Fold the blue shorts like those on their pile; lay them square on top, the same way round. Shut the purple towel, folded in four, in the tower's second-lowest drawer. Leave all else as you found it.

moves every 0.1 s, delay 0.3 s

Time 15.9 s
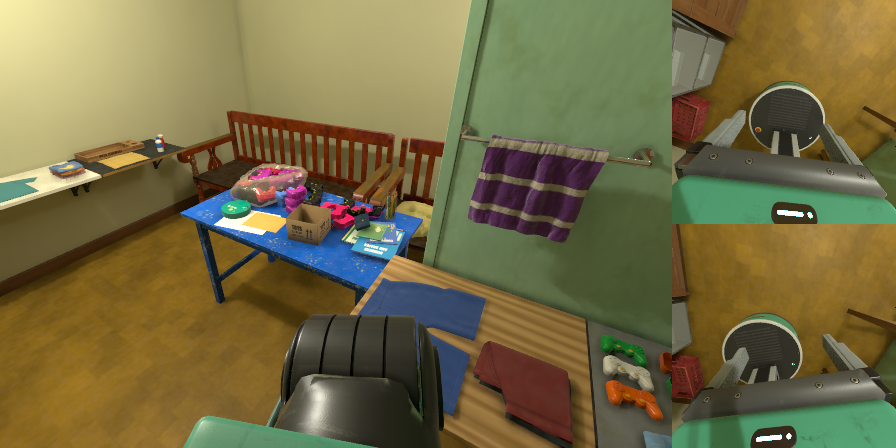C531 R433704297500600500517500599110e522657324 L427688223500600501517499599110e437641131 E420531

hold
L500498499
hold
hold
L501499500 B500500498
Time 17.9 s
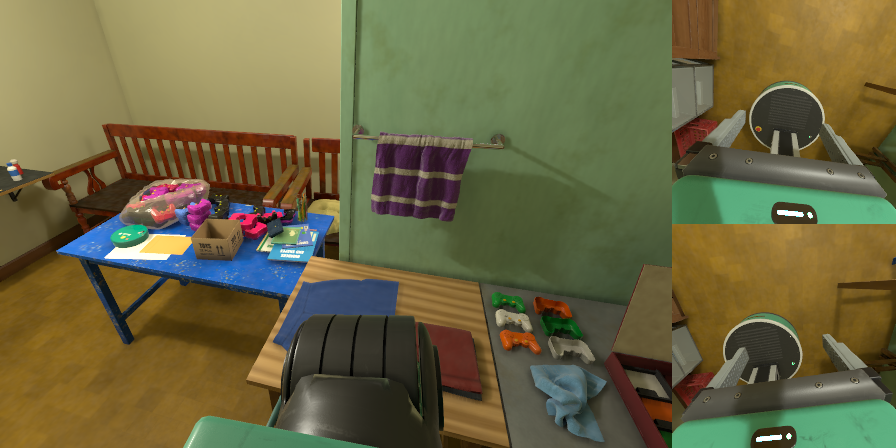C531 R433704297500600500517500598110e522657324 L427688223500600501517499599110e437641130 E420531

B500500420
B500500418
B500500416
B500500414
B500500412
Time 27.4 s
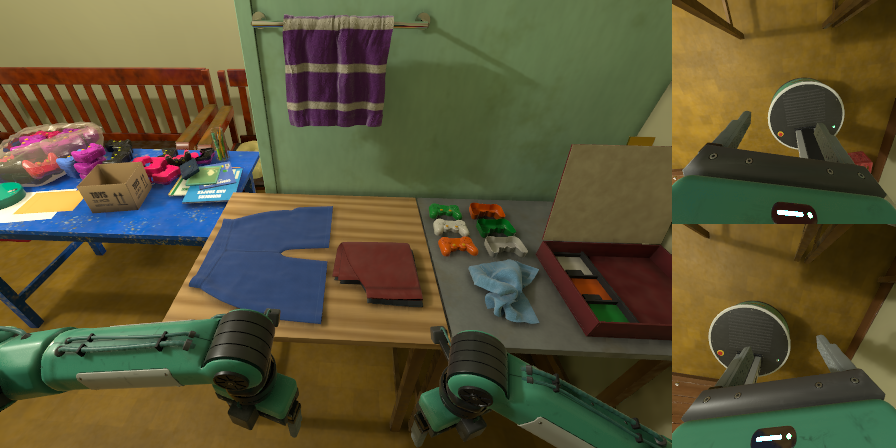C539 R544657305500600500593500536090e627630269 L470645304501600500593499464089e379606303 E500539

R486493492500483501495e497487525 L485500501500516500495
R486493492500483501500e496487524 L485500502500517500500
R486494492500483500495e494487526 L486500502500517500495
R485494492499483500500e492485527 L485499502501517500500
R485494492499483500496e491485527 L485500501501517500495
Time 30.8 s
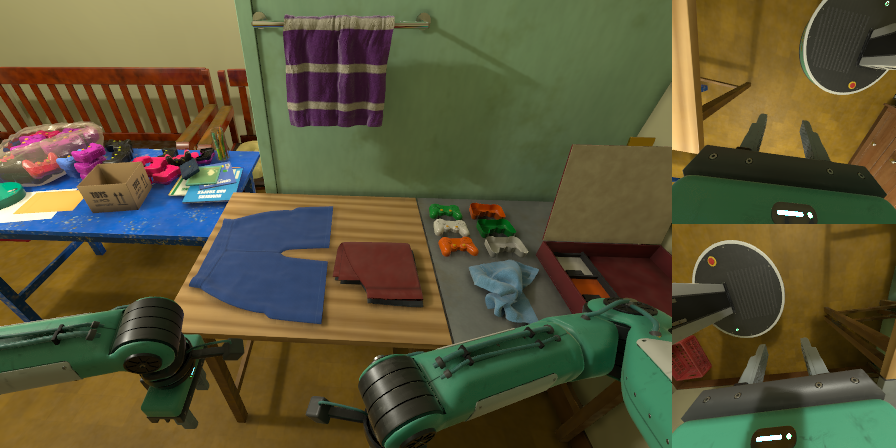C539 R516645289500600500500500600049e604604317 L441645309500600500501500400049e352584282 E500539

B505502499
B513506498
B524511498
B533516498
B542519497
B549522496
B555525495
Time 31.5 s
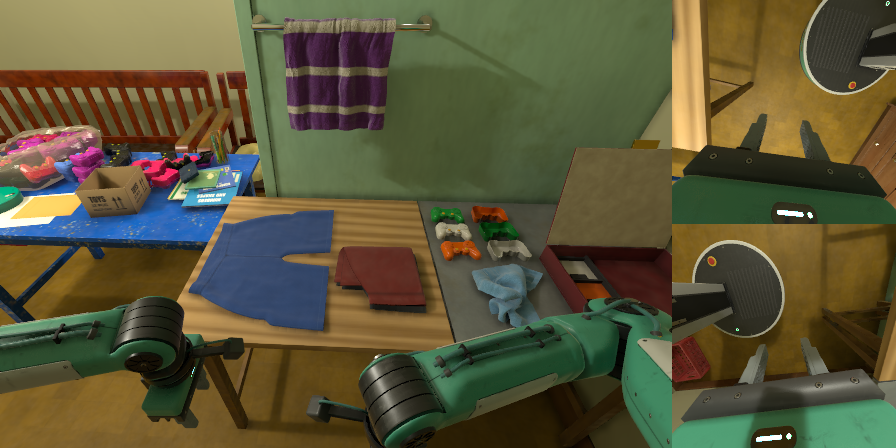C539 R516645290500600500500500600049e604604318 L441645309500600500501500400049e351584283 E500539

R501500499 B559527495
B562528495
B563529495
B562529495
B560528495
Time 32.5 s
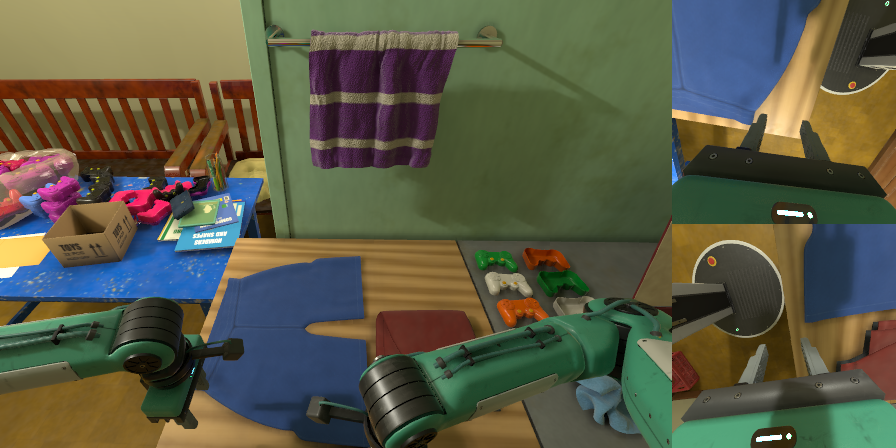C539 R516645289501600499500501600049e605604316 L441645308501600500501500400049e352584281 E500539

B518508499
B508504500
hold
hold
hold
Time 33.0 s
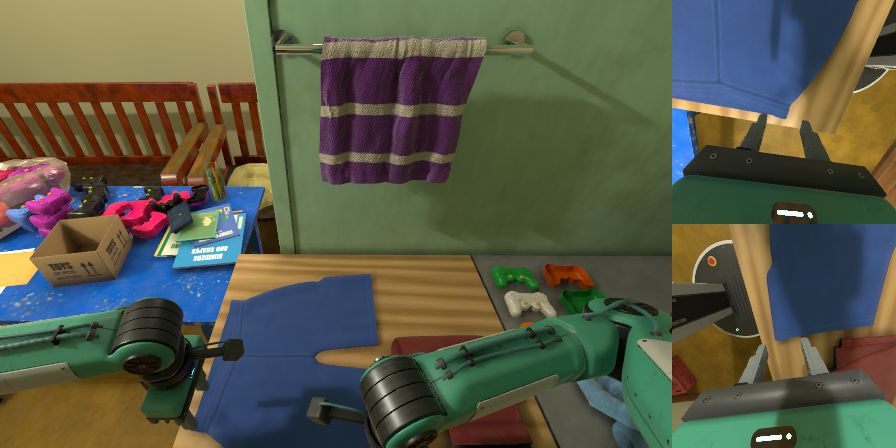C539 R517645288501600499500501600049e605604315 L441645308501600500501500400049e353584280 E500539

hold
E500502
L501499499 E500516
R501499498 E500540
E500562
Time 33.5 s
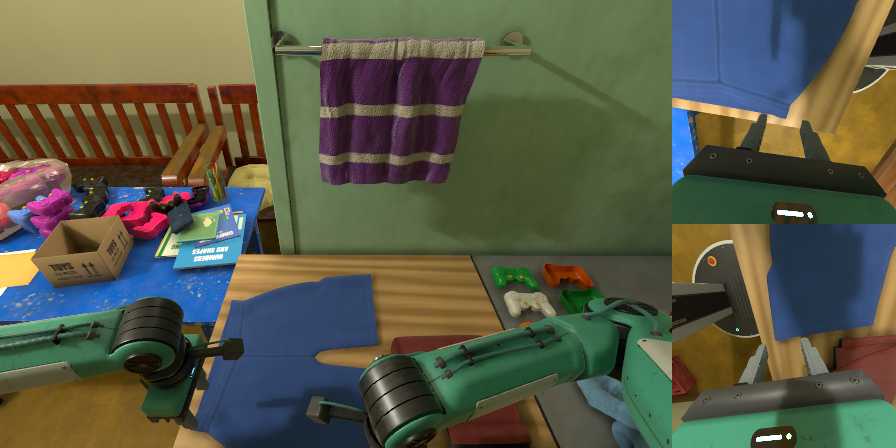C539 R516645289500600500500500600049e604604316 L441645309500600500501500400049e352584282 E500539

E500567
E500550
hold
hold
hold
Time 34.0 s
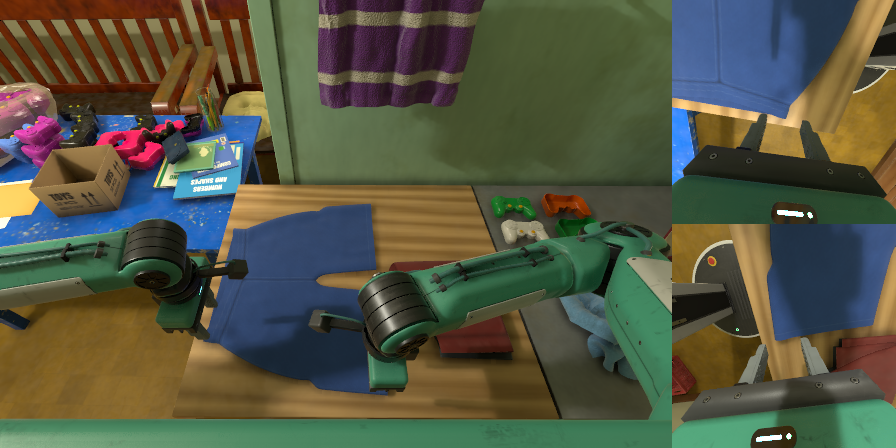C552 R516641292500600500499500600049e604600319 L441641311500600500501500400049e352580284 E500552

hold
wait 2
R501508498 L500508500
R501518496500500500495 L499518500500500500495
R501526495 L499526500
R501528495500500501494 L500528501
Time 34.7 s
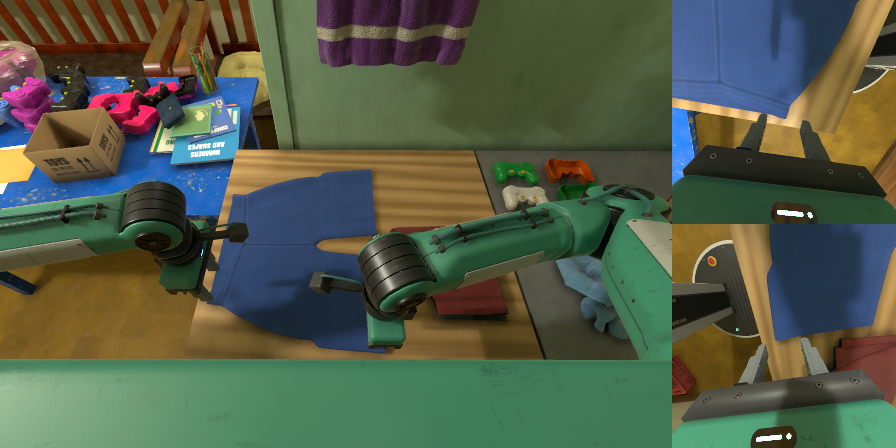C556 R516640293500600500499500600049e604599320 L441641312500600500501500400049e352579285 E500556

R502526495 L499526501
R501521496 L499521501
R501512497 L500512500
L501504500501500501497
hold
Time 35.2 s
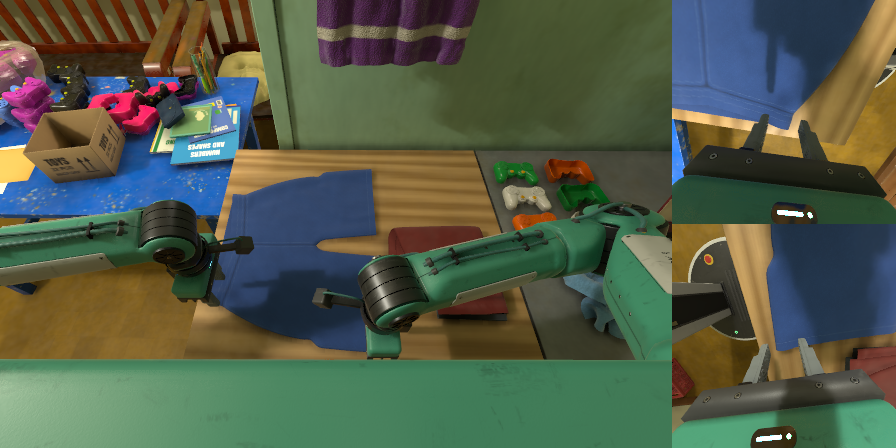C556 R516653291500600499499501600042e606605315 L440653313501600500501500400044e353584284 E500556

L500499499500500500500
hold
hold
L501499499
hold
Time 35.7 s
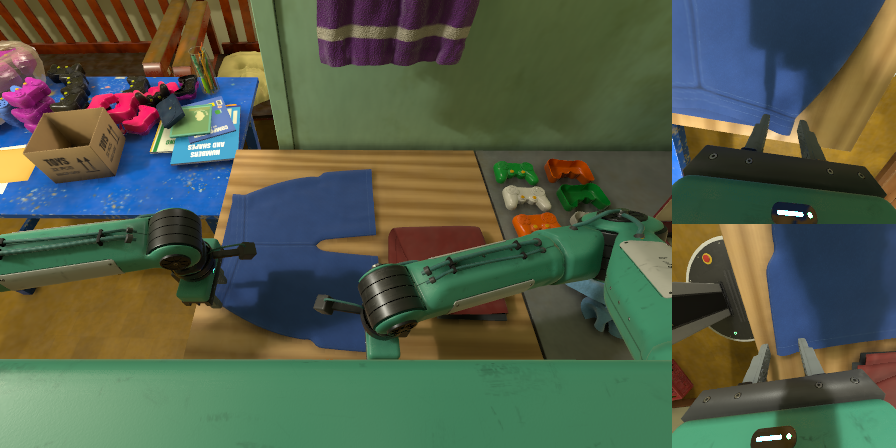C556 R517656290500600499499501600042e607606314 L440656313500600500501500400041e353586284 E500556

hold
R500503499 L500502499
R500505499 L500505499
R501507499 L500507500
R501508499 L501508500
R501510499 L501508499
R500509499 L500508499
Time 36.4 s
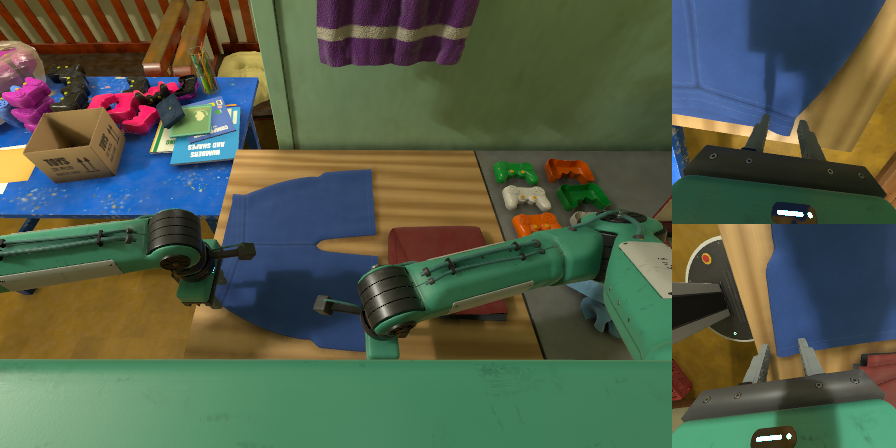C556 R516657291500600499499501600042e607607314 L440657313500600500501500400041e353586284 E500556

R500508499 L500508499
R501506499 L500506499
R501503499 L501503499
hold
hold
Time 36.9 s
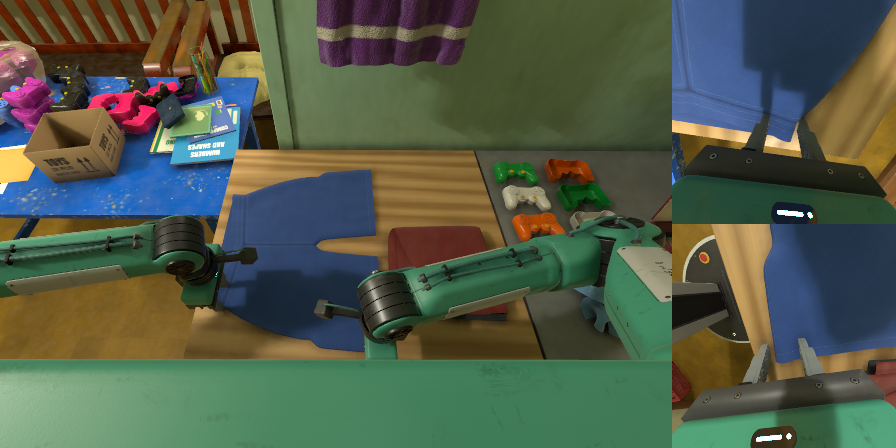C556 R516662290500600499499501600042e607608312 L440662313500600500501500400041e354588284 E500556

R501501500500500500494 L500502501499500500493
R501501501500500500488 L500502502499500500490
R501501502 L500502501499500500494
R501501502499500499492 L500502501500500500490
R501501503 L500502502
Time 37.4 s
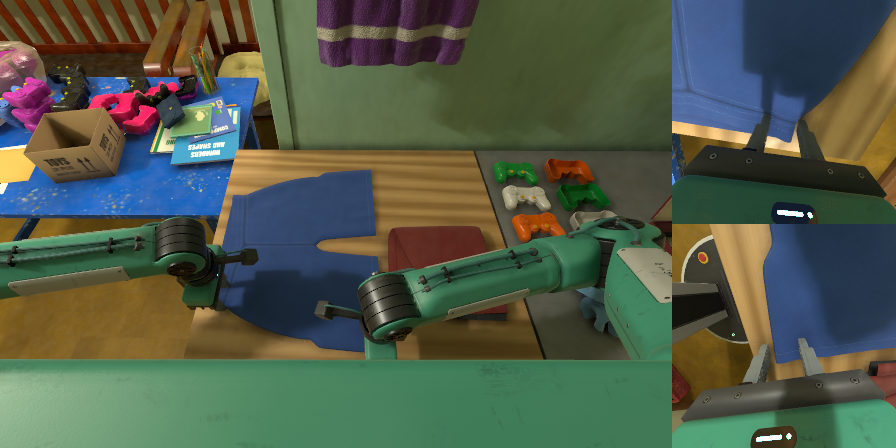C556 R516662291500600500499500600030e607609312 L440662314500600500501500400031e354588284 E500556

R500501503500500500495 L500502502499500500496
R500501503 L500502503
R501501503500500500494 L500502502499500500493
R501501503 L500502503
R501501503500500500496 L500502502500500501497
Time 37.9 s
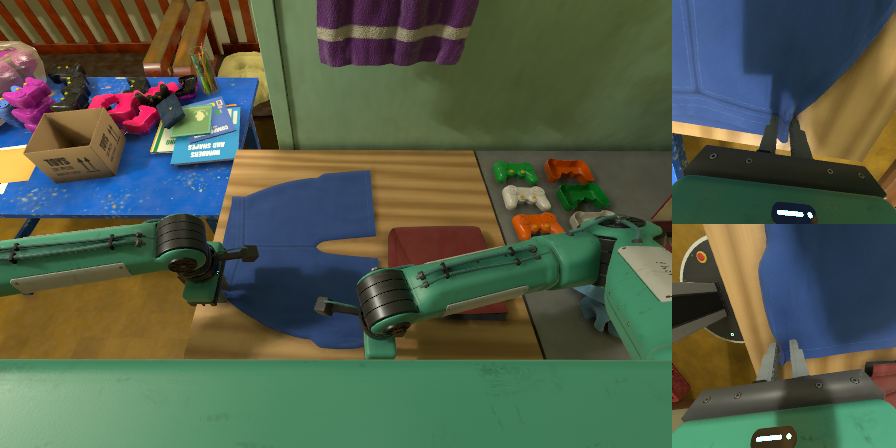C556 R516662292500600500499500600017e607608313 L440662316500600500501500400017e354588285 E500556

R501501503 L500502502
R501502503 L500502502
hold
hold
L499502501
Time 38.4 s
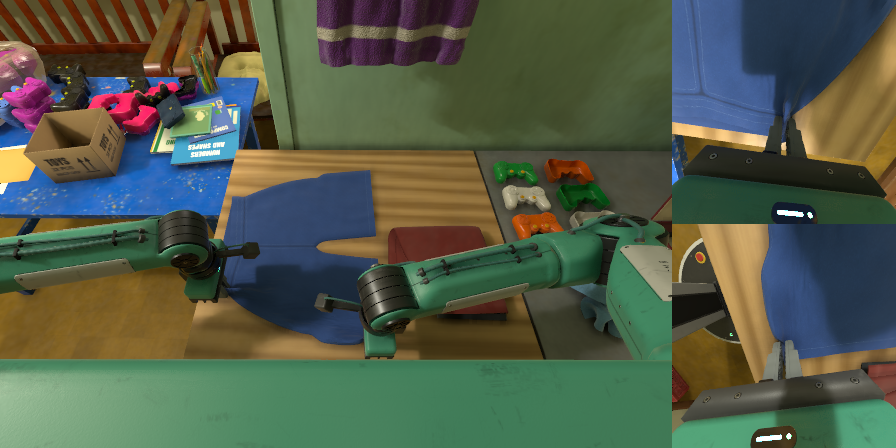C556 R516662294500600500499500600006e608607313 L440662317500600500501500400007e355588286 E500556

R501501501
hold
hold
hold
hold
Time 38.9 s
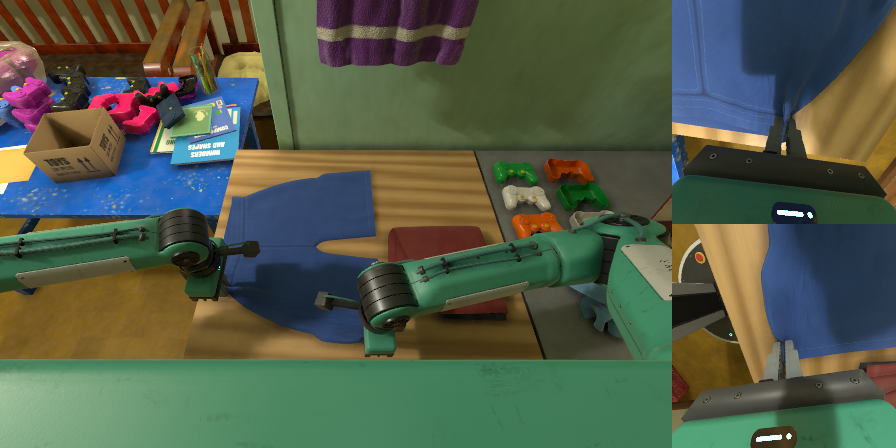C556 R516662295500600500499500600005e608607313 L440662318500600500501500400007e355588286 E500556

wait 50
R500494501 L500498500
R500485501 L500493501
R500479502500500500495 L500489501500500500500
R501477502 L500487501
R501476503 L500486502
R501476506 L500486503
R500475508 L500485504
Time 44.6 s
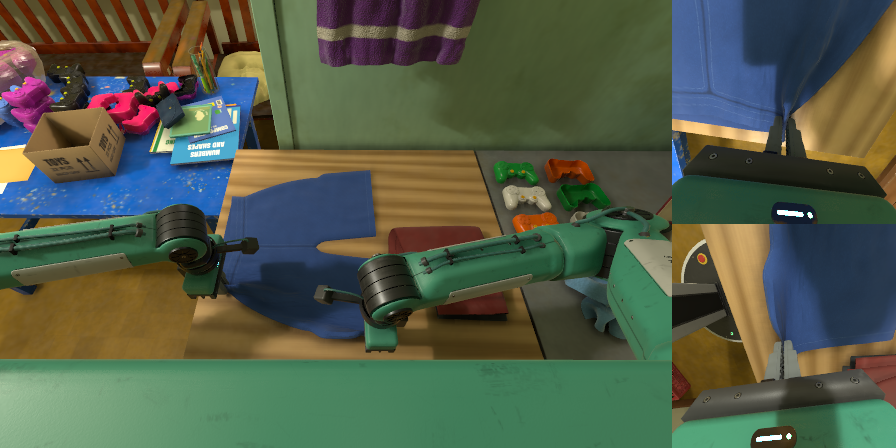C556 R516655295500600500499500600003e608604315 L440659318500600500501500400007e354587285 E500556

R500474510e500482510 L500485505e499491506
R501474512 L501485506
R501473515 L501485507
R501474518 L501485509
R501474521 L500484511
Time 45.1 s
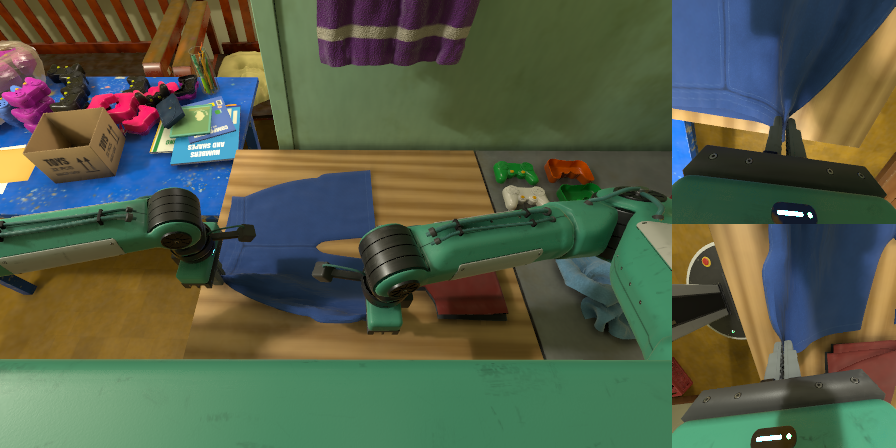C556 R516642300500600500499500600003e607597320 L440651321500600500501500400007e354583287 E500556

R501475523 L500485512
R501476525 L500486513
R501477528 L501487515
R500478531 L501488516
R500481534 L501489518
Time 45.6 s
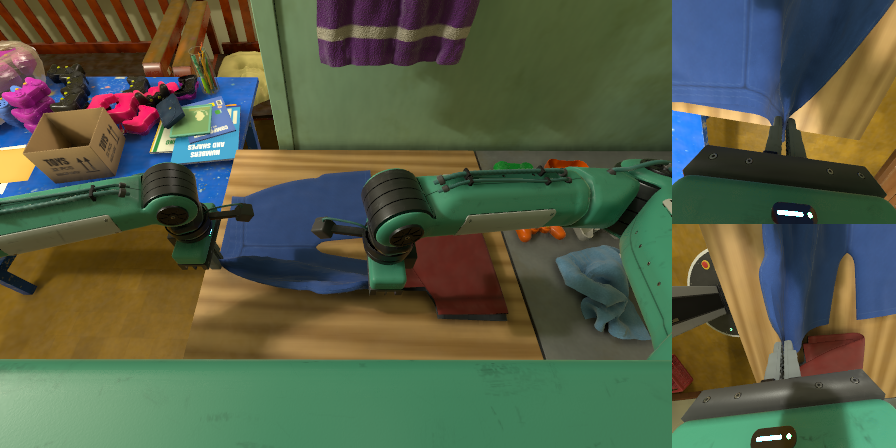C556 R516629312500600500499500600003e608587323 L440644327500600500501500400007e355580290 E500556

R501483535 L500489519
R501486537 L500491520
R501488539 L501492520
R501491540500500501500 L501494520498500500500
R501494540498500501500 L500496521495500500500
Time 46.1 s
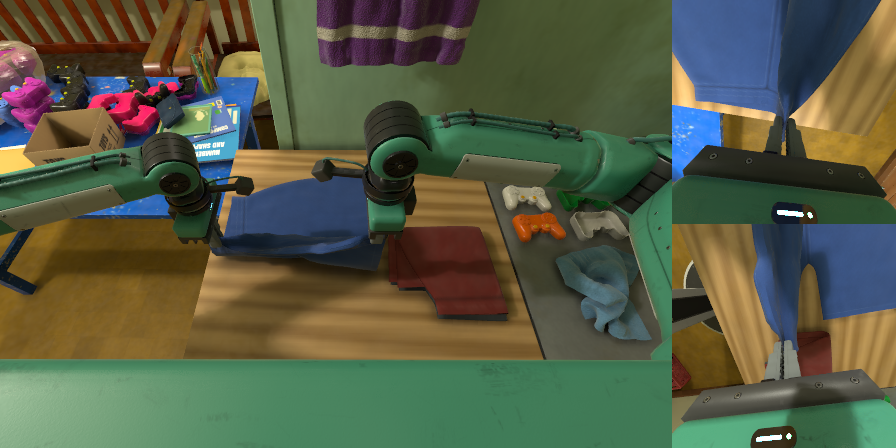C556 R516620328501600499499501600003e608581325 L440639335500600500501500400007e356579293 E500556

R501498541497500501500 L500498522494500500500
R501500542498500500500 L501499522494500500500
R501503540498500500500 L501500521494500500500
R501506539497500500500e487496507 L500502520494500500500
R501510537497500500500 L500504519494500500500
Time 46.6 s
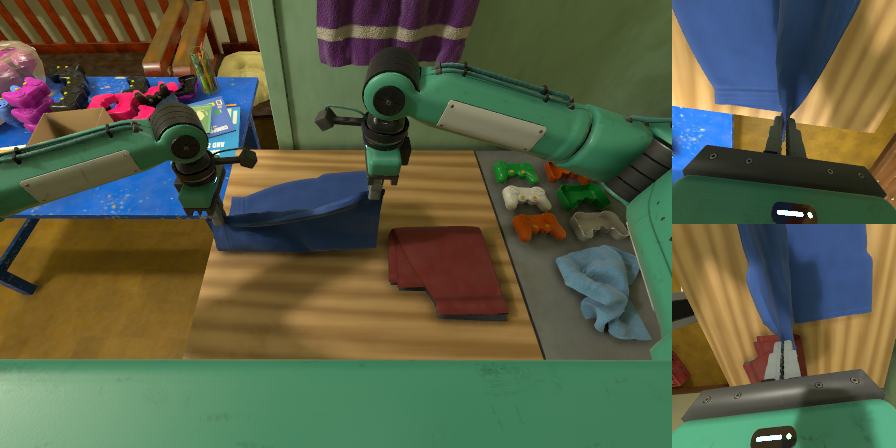C556 R516617352500600495499505600003e605577328 L440637348500600491500491400006e362579301 E500556

R501511534498501500500 L500505517494500500500
R501507521 L500503510496500500500
R501502507500500500500 L501500503
hold
hold
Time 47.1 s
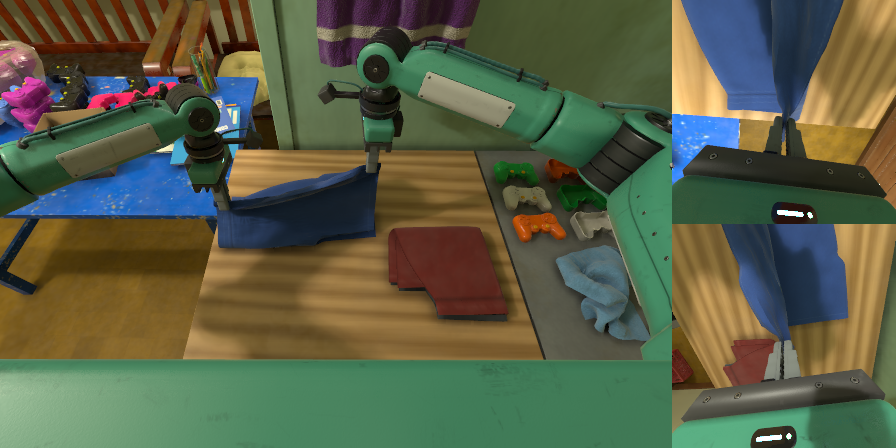C556 R516622369500599490500510599003e599576330 L440640357500598481500481402006e368580306 E500556

hold
hold
L500500500
hold
L499499499
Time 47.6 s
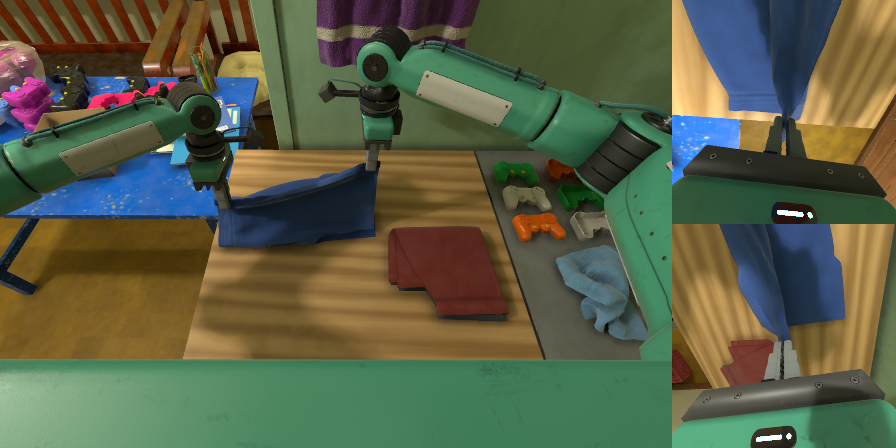C556 R516622370500600490499510600003e598576331 L440640358500598481500481402006e369580307 E500556

hold
L500499499
hold
hold
hold
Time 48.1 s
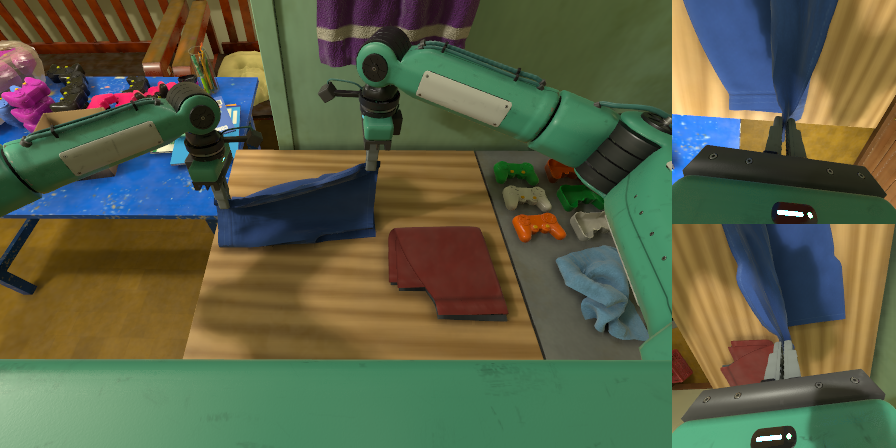C556 R516622370500600490499510600003e599576331 L439640358500598481500481402006e368580307 E500556

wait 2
R501506512502500500500 L500503506497500500500
R501514525504500500500 L500507513495500500500e514501513
R501520530504500500500 L501509516494500500500
R501521528504500500500 L501509515494500500500
R501521524 L501510512494500500500
R501521521503500500500 L500511510495500501500
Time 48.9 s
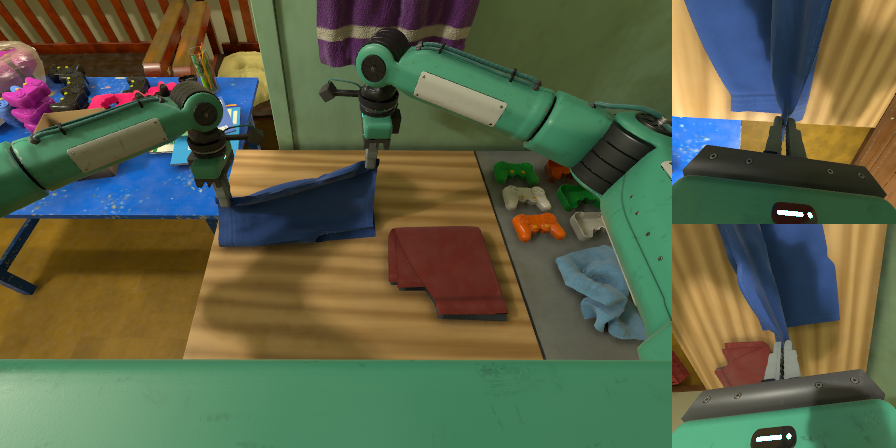C556 R516626377500600493499507600003e596578332 L439642362501597476500476403006e372581311 E500556

R501522519 L500511509495500501500
R502523516 L500511508495500500500
R501523514499501500500 L500511506495500500500
R501523511497501500500 L500511505495500500500
R501522509495500500500 L500511504
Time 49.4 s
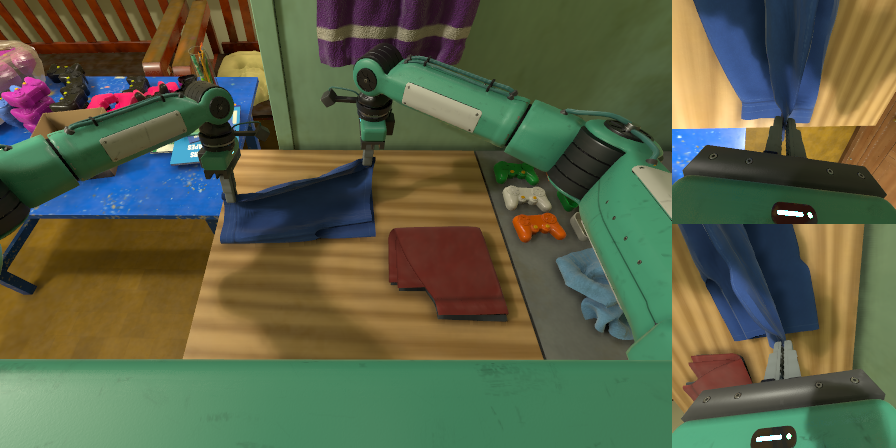C556 R516637388500600497499503600003e591581332 L439647367500594467501467406006e379583315 E500556

R501522506494500499500e478506503 L500511503
R501520504493500500500e477504504 L500511502
R501519503493500500500 L500510501
R501518502494500500500 L500509500
R501517500496500500500 L500507499
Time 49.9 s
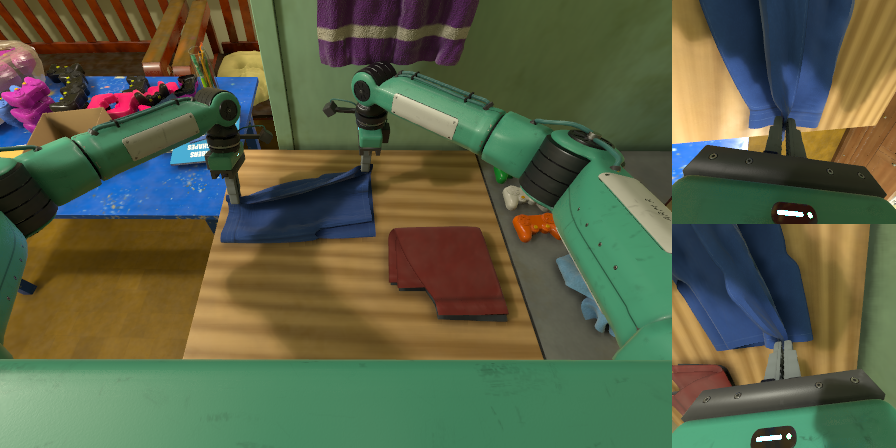C556 R516649394500599489500511599003e582585333 L439654371501592461501461408006e384586318 E500556

R501510500 L501504499
hold
R501499499500500499500
hold
hold
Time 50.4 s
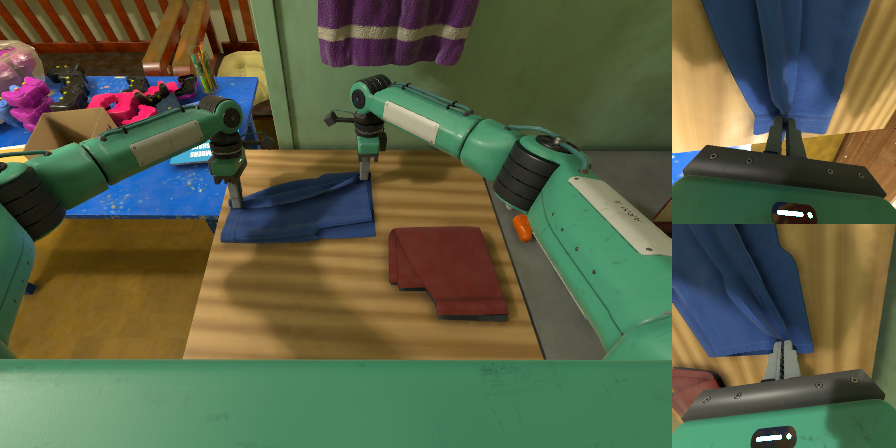C556 R516658395500598480500520598003e574588333 L439658371501592461501461408006e386588318 E500556

hold
L500499499
R501499499500500500519 L500499499500500500515
L500499500
R501498498500500500521 L500498501500500500515
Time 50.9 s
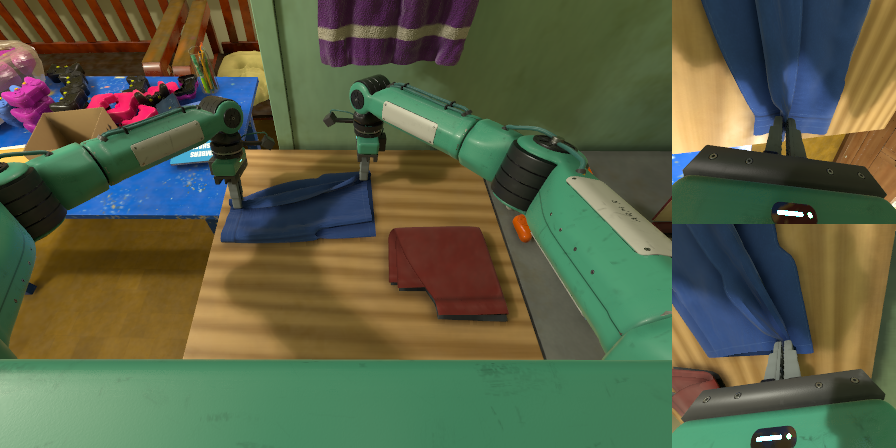C556 R516658395500598480500520598003e574588333 L439658371501592461501461408006e386588318 E500556

R500496498 L501496501
R501492499500500500508 L501492502500500500508
R500485499 L501485503
R501478498502500500500 L501478504502500500500
R501471494508500500500 L501471504507500501500e491485499
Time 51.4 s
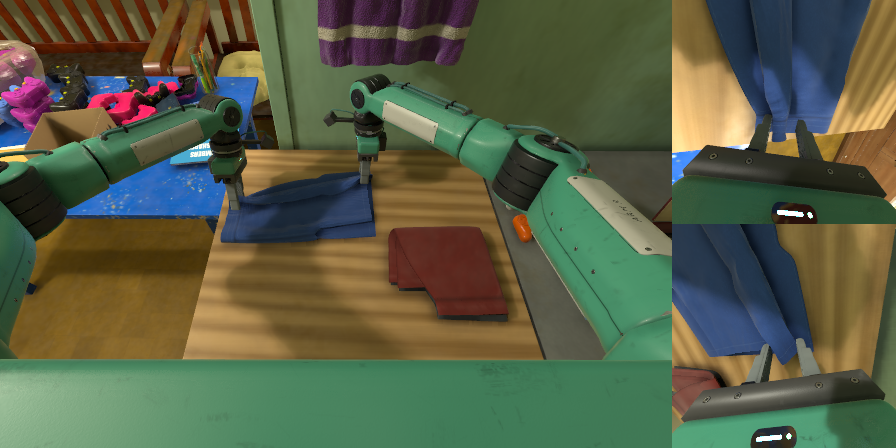C556 R516657395500598480500520598044e574588333 L439658372501592461501461408043e386588318 E500556

R500467488512500500500 L500468504512500501500e485482496
R497465480513500500500 L501466503514500500500e483483494
R496470479511500500500 L501471502512500500503
R497483487506500501500 L500484501
L500495500502500500500
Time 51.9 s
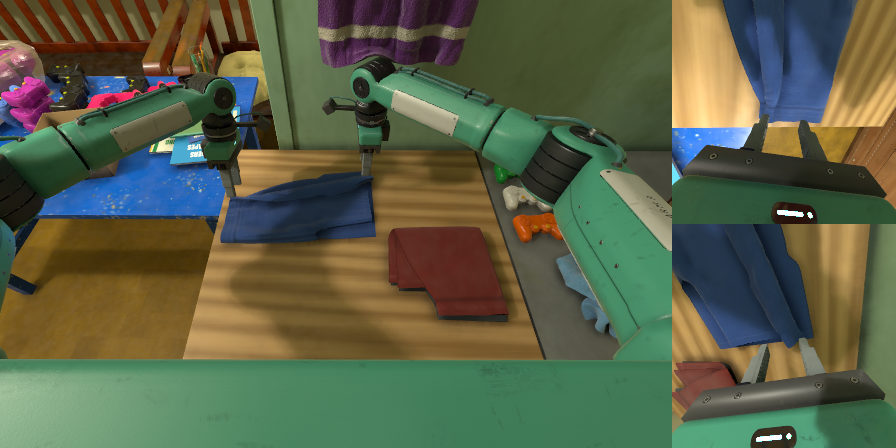C556 R516645392501600492500508600044e583584333 L439645374500596472501472404044e382582317 E500556

R501501500500500500500
hold
hold
hold
hold
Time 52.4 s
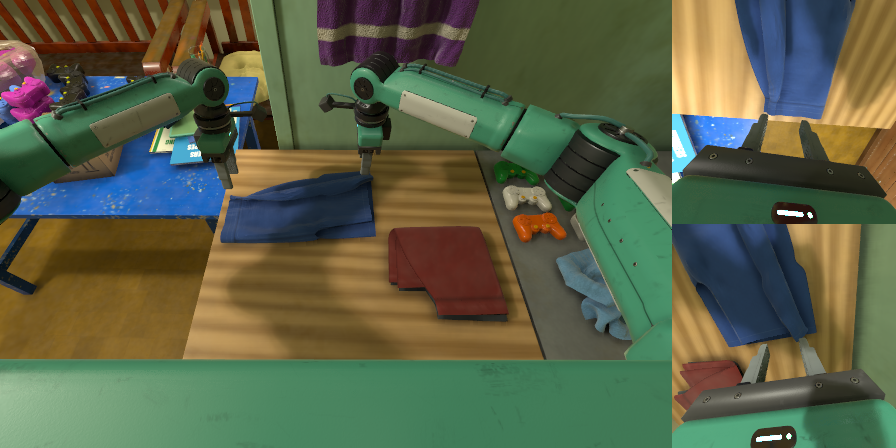C556 R515639388500600500500500600044e591582332 L439639375500598480501480402047e377578315 E500556

hold
hold
hold
hold
hold
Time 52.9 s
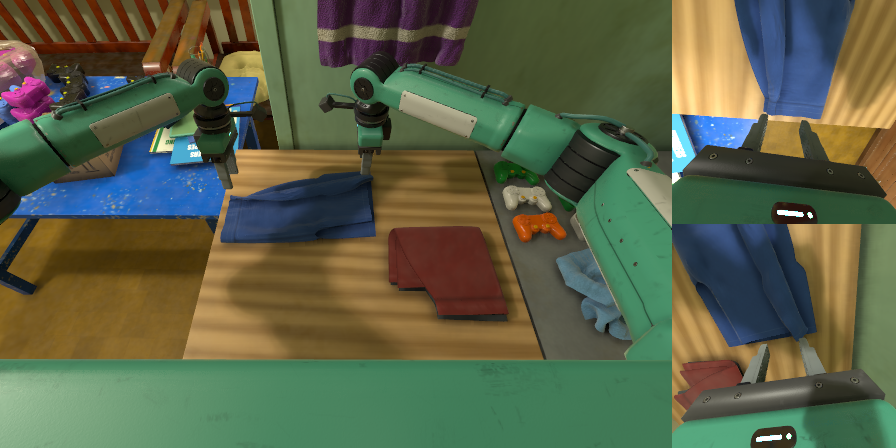C556 R515639388500600500500500600044e591582332 L439639375500598480501480402047e377578315 E500556

hold
hold
hold
hold
hold
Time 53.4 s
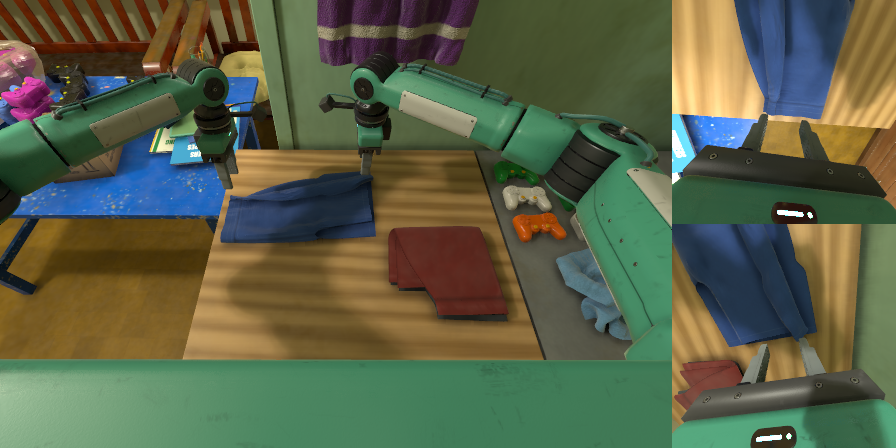C556 R515639388500600500500500600044e591582332 L439639375500598480501480402047e377578315 E500556

hold
hold
hold
hold
hold
